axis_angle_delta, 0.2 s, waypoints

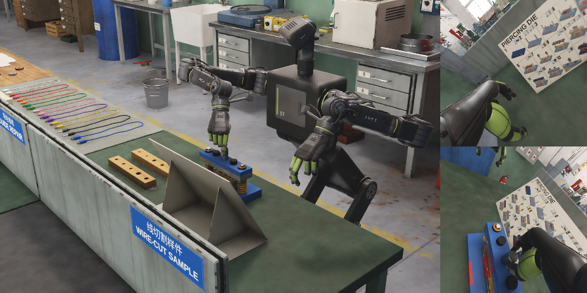R 437 4 167, 0 0 -100, 69 72 0, 9, tips 13 30 124, 15 63 125, 7 45 63, -10 43 56, -22 42 51. L 439 395 209, 0 0 -100, -100 -1 0, 68, tips 15 -5 124, 24 -88 126, 6 -89 125, -10 -40 66, -21 -39 59. Base. Camera 1504 1344 939, -56 -72 -41, -78 63 -3

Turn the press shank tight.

right position: 0.1 0.1 0.0; rotation: -0.01 -0.02 -1.00 14.9; gripper: 0.0; thumb: 0.9 3.8 -1.8; index: 0.7 -3.3 -1.7; middle: 0.0 0.0 0.0; ring: 0.0 -0.1 0.1; little: 0.1 0.0 0.0
left position: 0.0 0.0 0.0; gripper: 6.8; thumb: 0.0 0.1 0.0; index: 0.0 -0.1 0.0; middle: 0.0 0.1 0.0; ring: 0.0 0.0 0.0; little: 0.0 0.0 0.0
base: 0.0 0.0 0.0
